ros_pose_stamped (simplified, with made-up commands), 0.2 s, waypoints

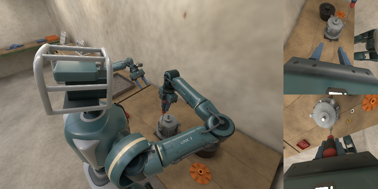R 393 -54 332, -12 9 -99, -22 -97 -6, 29. L 466 224 324, 1 -71 -70, -100 0 -1, 48. Base. Camera -29 -423 869, 46 64 -61, 76 -64 -10
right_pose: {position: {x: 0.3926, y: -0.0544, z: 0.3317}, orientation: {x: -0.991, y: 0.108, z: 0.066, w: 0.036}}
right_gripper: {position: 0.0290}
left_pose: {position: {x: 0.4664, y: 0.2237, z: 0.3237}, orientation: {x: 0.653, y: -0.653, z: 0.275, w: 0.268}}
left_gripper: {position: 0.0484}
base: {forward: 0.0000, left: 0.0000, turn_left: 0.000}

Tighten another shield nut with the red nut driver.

right_pose: {position: {x: 0.3918, y: -0.0543, z: 0.3307}, orientation: {x: -0.991, y: 0.107, z: 0.074, w: 0.033}}
right_gripper: {position: 0.0003}
left_pose: {position: {x: 0.4662, y: 0.2235, z: 0.3238}, orientation: {x: 0.653, y: -0.653, z: 0.275, w: 0.268}}
base: {forward: -0.0001, left: 0.0000, turn_left: 0.000}
